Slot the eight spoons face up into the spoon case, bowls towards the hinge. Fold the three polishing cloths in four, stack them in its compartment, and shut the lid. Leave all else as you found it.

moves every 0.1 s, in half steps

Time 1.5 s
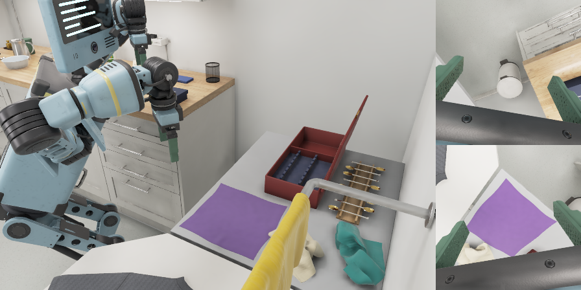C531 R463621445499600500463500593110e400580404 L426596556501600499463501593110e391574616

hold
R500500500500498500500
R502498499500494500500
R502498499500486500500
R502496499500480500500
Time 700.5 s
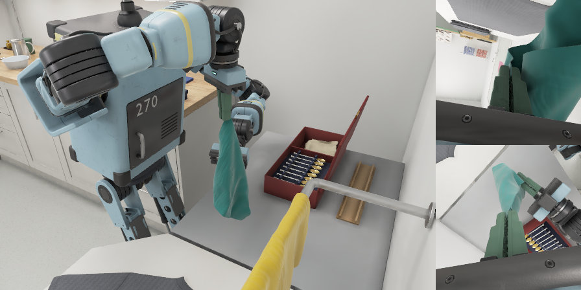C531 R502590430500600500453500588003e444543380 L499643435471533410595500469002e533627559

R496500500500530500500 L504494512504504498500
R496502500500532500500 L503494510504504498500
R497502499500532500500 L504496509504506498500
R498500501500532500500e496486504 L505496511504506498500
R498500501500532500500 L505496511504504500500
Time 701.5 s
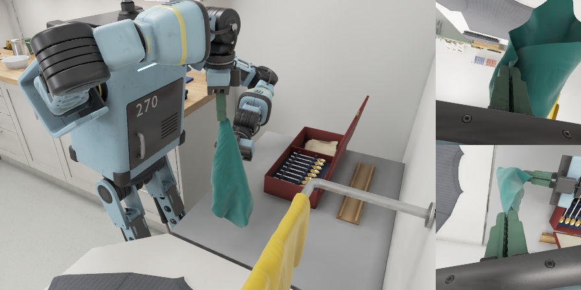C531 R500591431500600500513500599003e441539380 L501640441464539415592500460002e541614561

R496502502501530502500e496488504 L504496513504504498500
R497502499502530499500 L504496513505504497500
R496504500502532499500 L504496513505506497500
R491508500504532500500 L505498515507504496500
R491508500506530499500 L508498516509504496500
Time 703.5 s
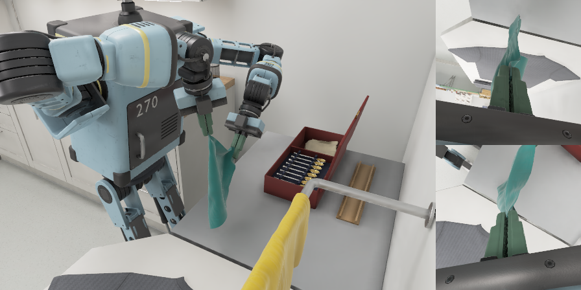C531 R491601431510598519596485525003e425540372 L509638461464571440586500449002e547593569

R491516504513524503500 L504494521515502495500
R489518505513522504500e485508492 L503492523515502495500
R489516505515522504500 L502492521515502495500
R491516509515522504500 L502492521515500495500
R490518507516524505500 L502494521517500494500
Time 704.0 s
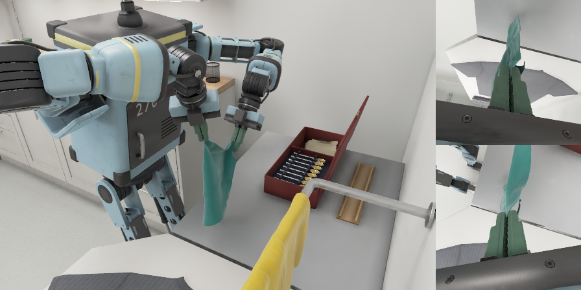C531 R488606433512594531599488499003e421543370 L510636468468582452586504449002e548588568

R490516507516522505500 L503492523517502494500
R490516507513522504500 L503490523515502495500
R490518507513522504500 L502490521515502495500
R490516507515522504500 L500492522515502495500
R489516505515522504500 L500492522515500495500
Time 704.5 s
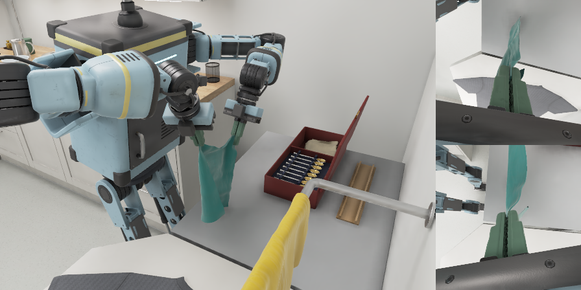C531 R485610435516590541597494476003e417548366 L510633474472590466585507448002e549582567

R489516505513520504500 L502492521515500495500e503474492
R492516506513518504500 L502490521515502495500
R492516506513516504500 L501490520515502495500
R490514507513514503500 L497492517515502495500
R490514507513512503500 L496492515515502495500
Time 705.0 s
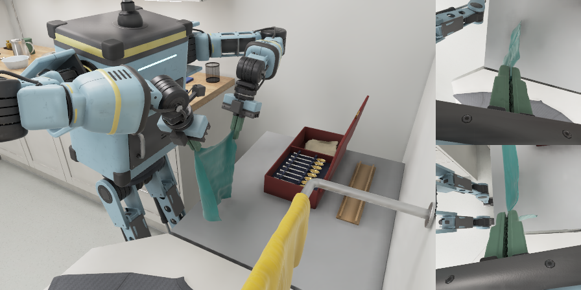C531 R483614437519585548592501462003e412553364 L510631479476595478585509449002e549577564

R490514507513510503500 L496490513515502495500
R493514508513508503500e492510497 L497490513516502496500
R493514508511508504500 L497490513516502496500
R492512506511508504500 L496490513515502495500
R490512507511506504500 L496490513515502495500
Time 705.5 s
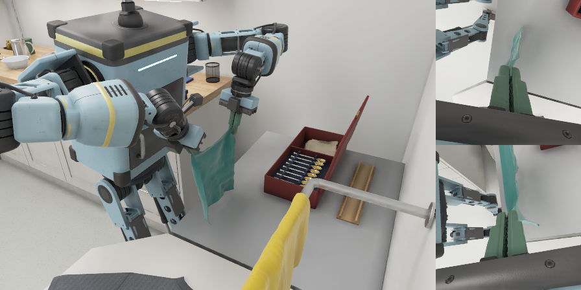C531 R481618439521580556589509455003e409556363 L509628483480598492585513449002e550572558

R490514507510506502500 L495490512514502497500
R492514506510508502500 L495490512514502497500
R492512506511508504500 L497492513513502496500
R494510505510506502500 L496492511512502496500
R496510504507504501500 L497494508510502497500
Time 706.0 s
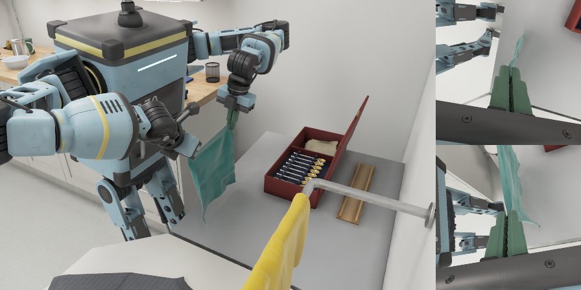C531 R478622441523574563585516450003e406561362 L508626487484599506585517449002e550569553

R496506502505502502500 L498496505508502498500
R498504501 L499498503
hold
R498500501500502500500
hold
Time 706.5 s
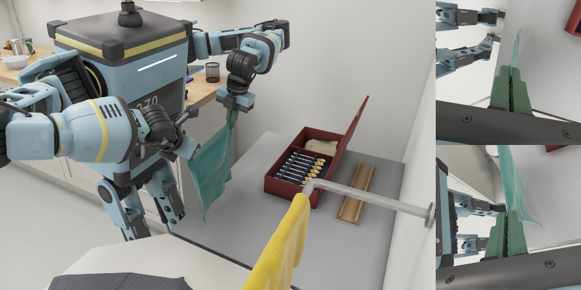C531 R478622441524573564584517449003e405562361 L508625487485598509584518449002e550568551

R500500500500500500500
hold
hold
hold
hold
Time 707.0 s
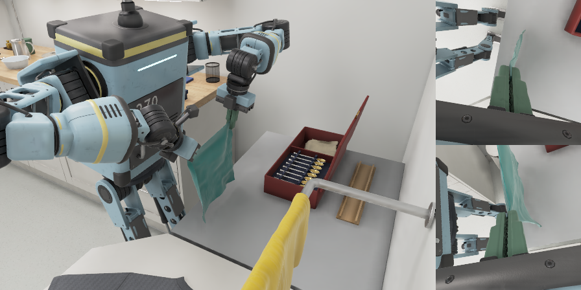C531 R478622441523573564585517449003e405562361 L507625487485598509584518449002e550568551

hold
hold
hold
hold
hold
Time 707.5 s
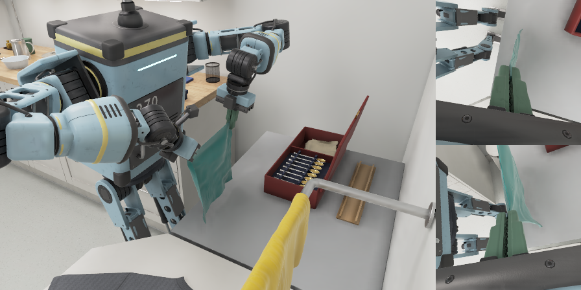C531 R478622441523573564585517449003e405562361 L507625487485598509584518449002e550568551

hold
hold
hold
hold
hold
hold
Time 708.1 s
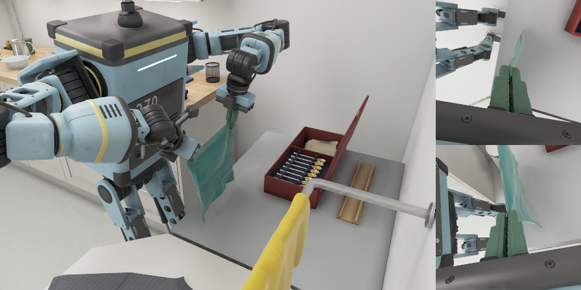C531 R478622441523573564585517449003e405562361 L507625487485598509584518449002e550568551

R502502499 L502502499
R505502497 L504504498
R508506494 L507508496
R510508493 L511510495
R512510492 L513514491
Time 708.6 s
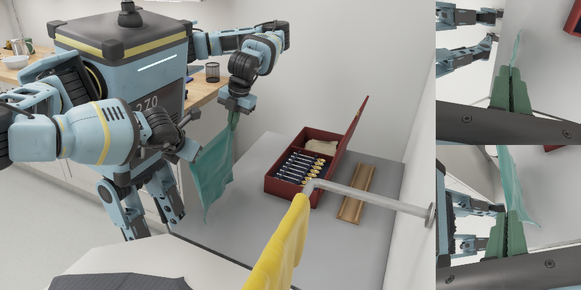C531 R479624440523573564585517449003e406563361 L509627486485598509584518449002e550569551

R513512491 L515516490
R517512489 L516516492
R520512490 L518514491
R521512487 L521514487
R521512485 L521514485
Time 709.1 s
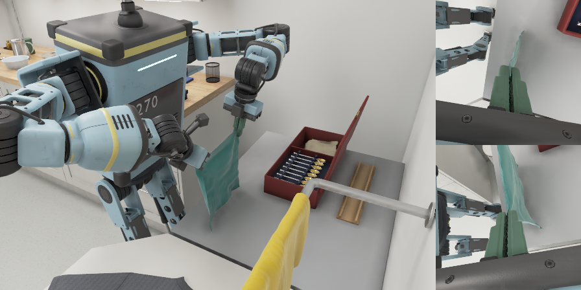C531 R484627437523573564585517449003e410565361 L514631483485598509584518449002e550572550

R523512484 L525514483e500500491
R526514485 L526512485
R528514484 L526512485499500498500
R526514485 L526514485
R526514485 L526514485
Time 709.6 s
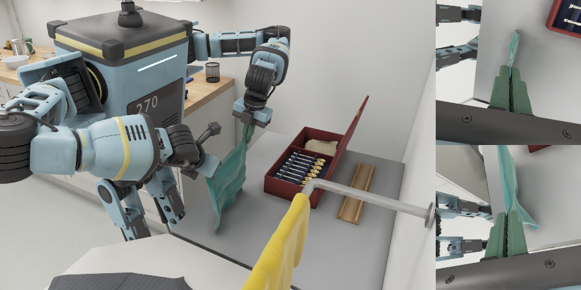C531 R491631433523573564585517450003e414567361 L521635479485599509584517449002e550573548

R525516483e519504502 L526516485
R525518483e520504504 L526518485
R526520485 L526520485
R526520485 L525520483
R523522484 L524524486
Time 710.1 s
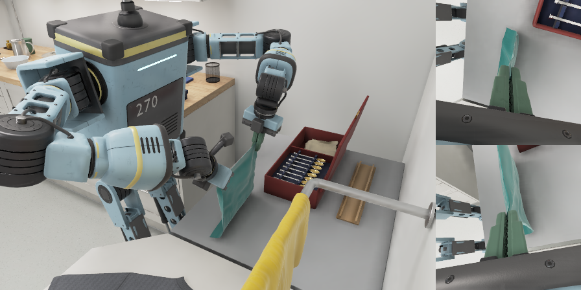C531 R498636429523573564585517450003e420570362 L528640475485598509584517449002e550576545

R525522483 L524522486
R526524485499500498500 L526522485499500498500
R524528486496500497500 L526526485498500496500
R523528484496502497500 L524528486498500496500
R523530484497500495500 L523530484497500495500
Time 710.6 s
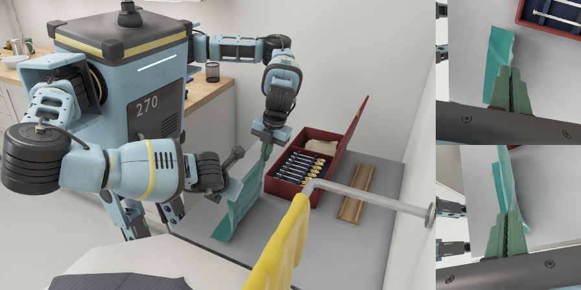C531 R505643424525574563585515449003e425574363 L535647471487599508585515449002e550580541

R526532485497500495500 L525532483495500494500
R525532483497500495500 L526532485496500496500
R526532485495500494500 L526532485497500495500
R526532485495502494500 L524532486496500493500e498508487
R525532483497502495500 L524532486496500493500
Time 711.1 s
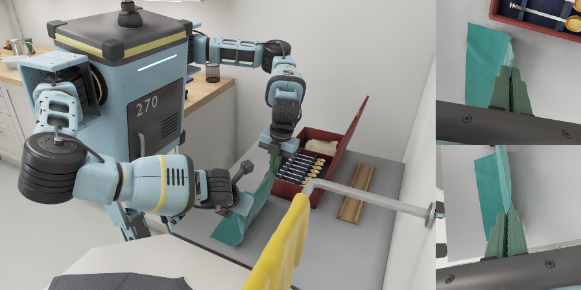C531 R513652420529574561585509449003e429580365 L542656466492600505585509449002e549584538

R523532484497500495500 L526530485496500496500
R524530486496500493500e518516509 L524532486496500496500
R524532486496500496500 L526532485496500493500
R523532484496500496500 L524530486496500493500
R521530485497500495500 L522528487
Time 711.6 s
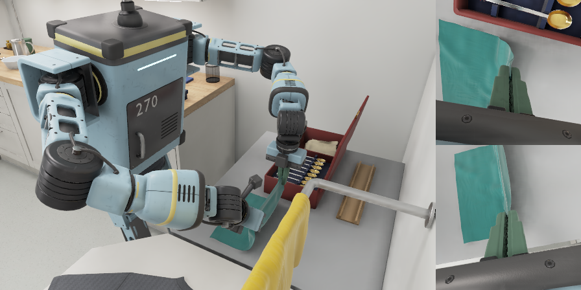C531 R519661416532574559586503449003e434586367 L549665462498600501586503449002e548588535

R519524488497502495500 L519524488498500496500
R513516491 L513516491
R508510494499500498500 L508510494498500496500
R504504498
L500502500
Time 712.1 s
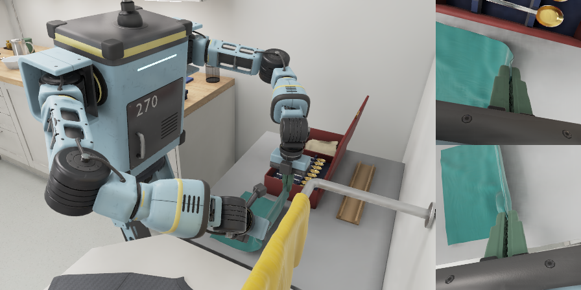C531 R523665414534574558586500449003e436590368 L552669460500600500586500449002e547590533

hold
R500500500
hold
R498500501 L499500503
R495500503 L496500504
R492500506 L490498507
R487500511 L485498510
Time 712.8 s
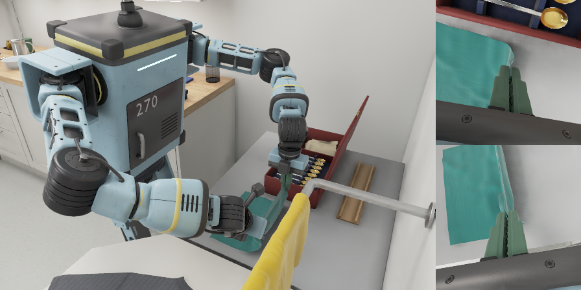C531 R522665415534574558586500449003e435589368 L551669461500600500586500449002e547590534

R480500514 L480498514
R477502516 L478498518
R476504519 L476500519
R474506520 L474502520e505494515
R474508520 L472506521e504494513
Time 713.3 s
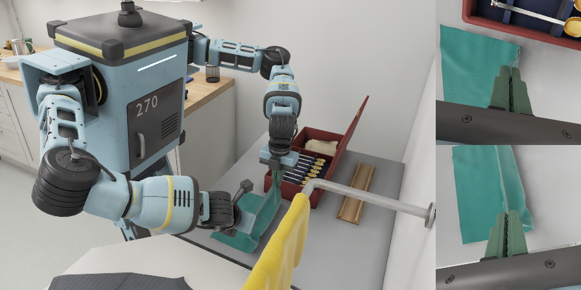C531 R515666420535574558586500449003e432588366 L545669466500600500586500449002e548589538

R473510518 L474508520
R473512518e495492498 L473510518
R474516520 L471514519
R474514520 L472512521
R473516518 L472514521
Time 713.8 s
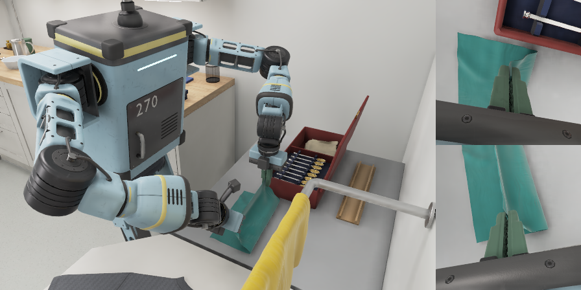C531 R508669425534574558586500449003e430587365 L537671471500600500586500449002e549590542

R475516517 L473514518
R477520516 L475516517
R477522516 L479520515
R479524515 L479522515
R480526514 L480524514
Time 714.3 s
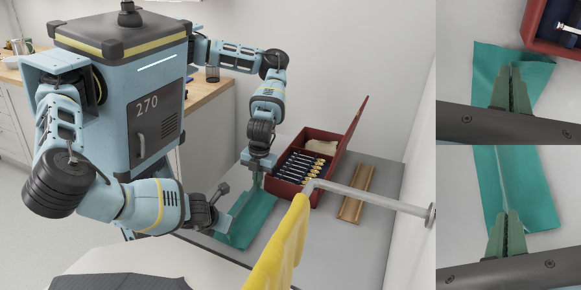C531 R501675429534574558586500449003e429588365 L531676475500600500586500449002e548593544

R479526513 L482524513
R481526512 L483524511
R483526511 L483522511
R485524510 L485522510
R487520509 L488520508
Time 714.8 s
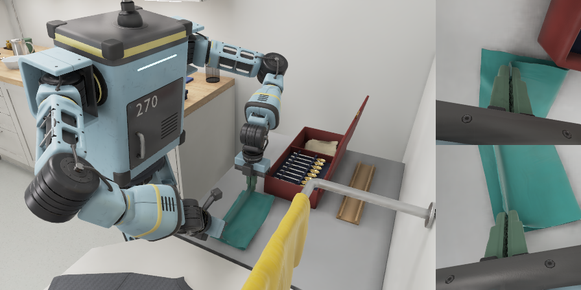C531 R496682433534574558586500449003e430591366 L526684479500600500586500449002e548597545

R488518508 L490518507
R491516504 L492514506
R495514503 L495512503
R495512503 L496512502
R496512500 L496510502
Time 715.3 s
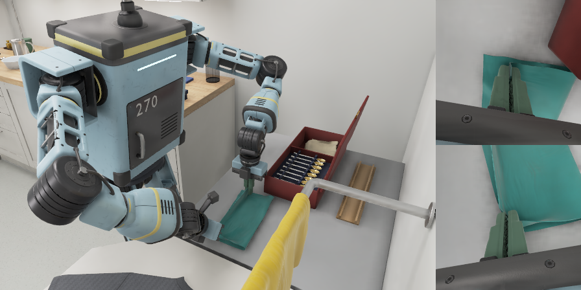C531 R494686434535574558586500449003e430594367 L524687480500600500586500449002e547600546

R497510499498500501500 L498508501
R499510498 L500506500
L501504502
R501506497
L500504500
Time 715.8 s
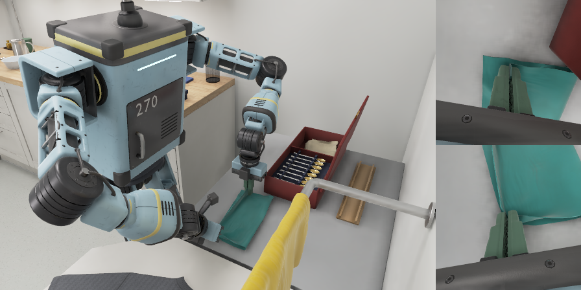C531 R494687434534574557586500449003e431594367 L524688480500600500586500449002e547601546

Le503496496
hold
hold
hold
L499504503
R500502500 L497502504
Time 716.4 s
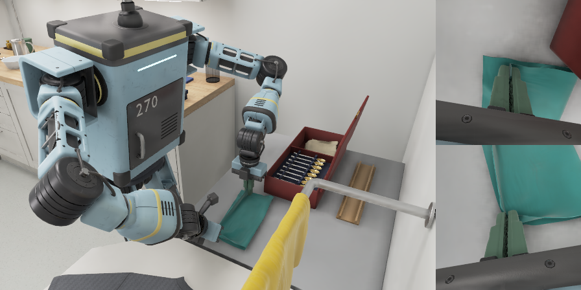C531 R494687434535574557586500449003e431594367 L523688480500600500586500449002e547600545

L495502507
R501500502 L493502508
L493500508
L495502507
R500502500 L496504504
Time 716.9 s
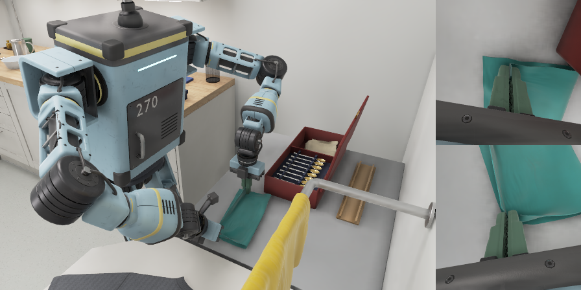C531 R494687434534574557586500449003e431594367 L522688482500600500586500449002e547600546

L495504503
R500504500 L495504503
L496506504
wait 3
R500502500 L499502503
L499500503
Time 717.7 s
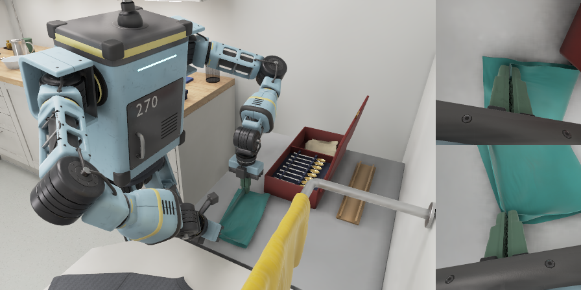C531 R494687434535574557586500448003e431594367 L521688482500600500586500449002e547600547

R500500500 L500496500
R500498500 L500492500
R500498500 L498490501
R500498500 L499492503
R501498502 L497496504
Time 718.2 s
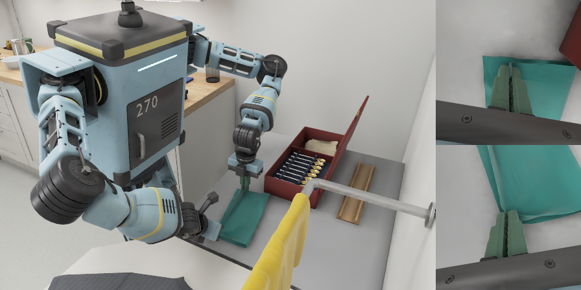C531 R494686435534574557586500449003e431593367 L521686483500600500586500449002e547600547

L494498505
L493500508
R501500502 L493502508
L496504504
R500502500 L497504504
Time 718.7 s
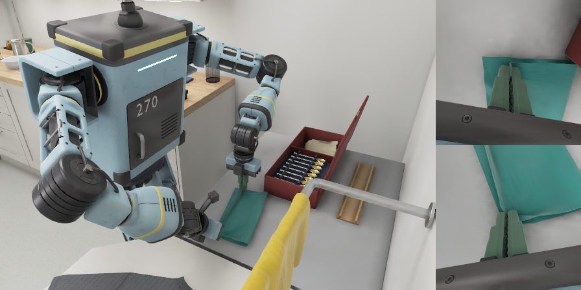C531 R494686435534574557586500449003e432593367 L519686484500600500586500449002e547600548

R500504500 L499504503
L499506503
hold
R499502498 L498504501
hold
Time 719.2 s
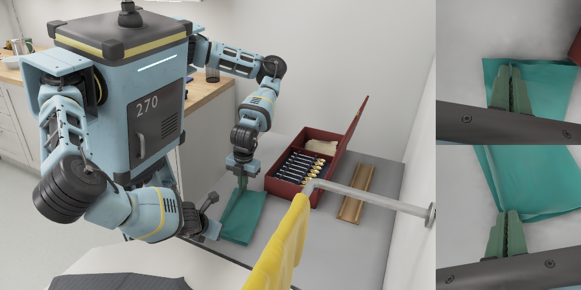C531 R494687435534574557586500449003e432593367 L519687484500600500586500449002e547600548

hold
hold
R498502501500500500510 L498500501500502500510
R496502502 L496500502
R495500503 L495500503500500500500
R496498504500500500506 L494500505500498500506
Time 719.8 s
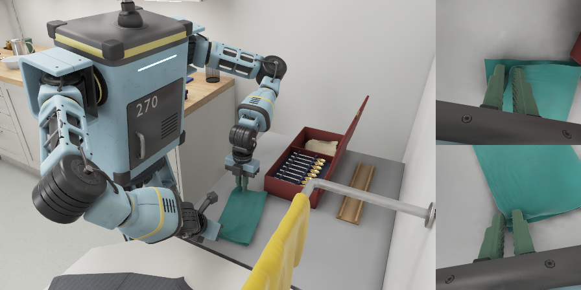C531 R493687435535574557586500448018e432593367 L518687485500600500586500449017e547601548

R494500505 L494500505
R494500505500500500506e495502498 L493500504500500500506
R493500504 L493500504
R493500504500500500507 L493500504500502500507
R495500503e495504498 L495500503
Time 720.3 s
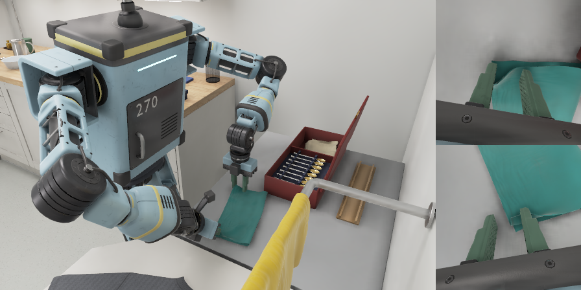C531 R492687437535574557586500449032e432592367 L516687486500600500586500448031e547601549

R494500505500500500503e490508498 L495500503500500500503
R493502504e493506499 L495500503
L496500502
R498502501 L497502504
R496500502e490508498 L496500502
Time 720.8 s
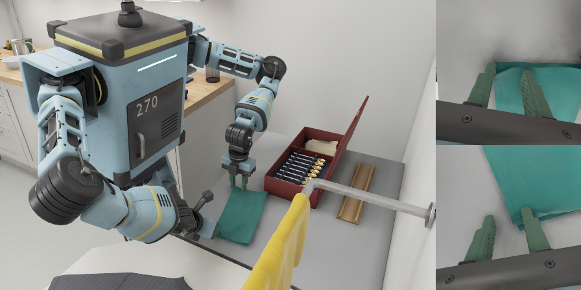C531 R491687437535574557586500449035e431593367 L515687487500600500586500448034e547601549

R495498503e485512496 L495500503
R492500502e487510497 L492500502
R491500504e488508499 L490500503
R491500504e488506499 L490500503
R489502505e487508497 L489500505
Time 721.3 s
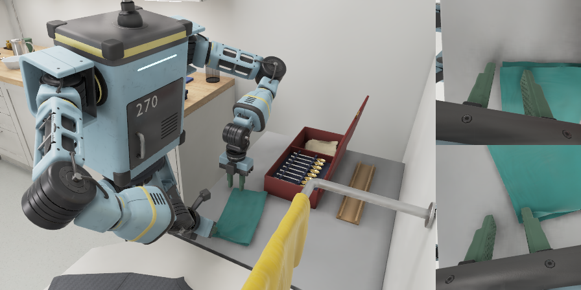C531 R488687438535574557586500448035e427596366 L513687487500600500586500448034e547602549

R487502506e485510496 L487500506
R487500504e483510497 L487500506
R488498504e481510498 L487500504
R489498505e481512498 L487500504
R491496504e481510498 L488496504
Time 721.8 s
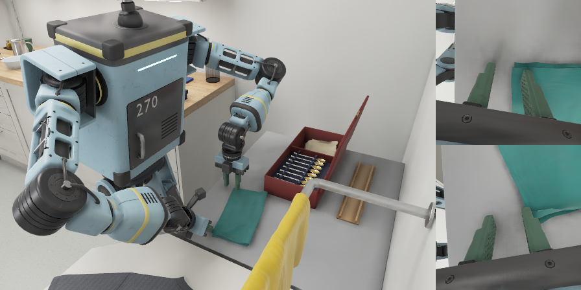C531 R485687439535574557586500449035e422599365 L509687489500600500586500449034e546603549

R492490502e483506497 L493490504
R496486500e483500497 L496484502
R499482498e489494496 L500480500
R502476495e493486495 L503474496
R506472490 L504472494
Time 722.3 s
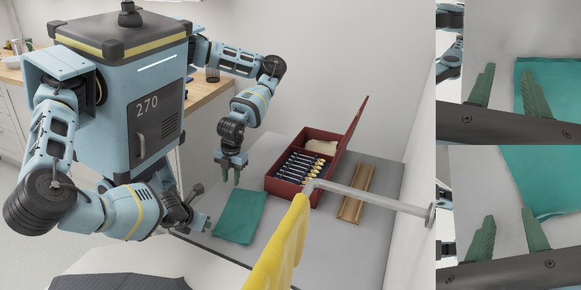C531 R484682439535574557586500449035e419598364 L508683489500600500586500448034e547600549

R513464485 L508466489
R515462481 L510464488
R516462479 L511462486e505472493
R516464479 L511464486e505472493
R515466481 L509466487e504476494
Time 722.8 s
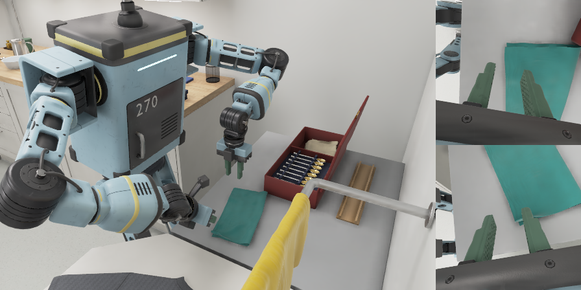C531 R489671433535574557586500449035e416592362 L511672485500600500586500448034e549594548

R511476486 L506476490
R509484491 L505484493
R503492496 L503492496
hold
hold
hold
